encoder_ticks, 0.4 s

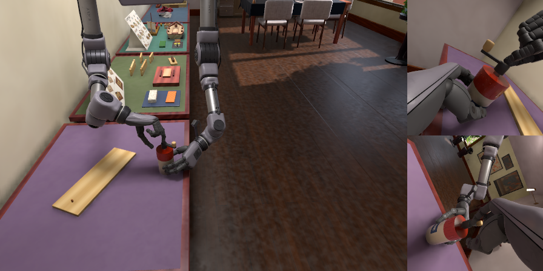R joints -6 4 83 -118 71 55, 384 -64 148, 40 28 -87, -18 96 23, 17, tips 15 25 124, 23 71 126, 5 43 74, -11 40 66, -27 37 59. L joints 9 -5 43 89 -54 -48, 375 -33 40, -18 -91 -38, -98 19 0, 54, tips 15 -13 124, 24 -82 125, 5 -83 126, -12 -43 56, -28 -40 51. Torso joints 674. Base. Camera 1152 -79 706, -79 20 -58, 24 97 -1
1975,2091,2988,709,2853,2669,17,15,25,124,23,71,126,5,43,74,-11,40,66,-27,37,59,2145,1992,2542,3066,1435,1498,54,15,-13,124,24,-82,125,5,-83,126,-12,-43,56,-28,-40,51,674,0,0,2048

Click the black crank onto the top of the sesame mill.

1972,2078,3020,658,2861,2699,14,16,25,124,22,63,125,5,44,73,-12,40,66,-27,38,59,2142,1992,2552,3061,1435,1507,40,20,-59,108,23,-59,121,4,-59,119,-12,-43,56,-27,-39,51,673,0,0,2048
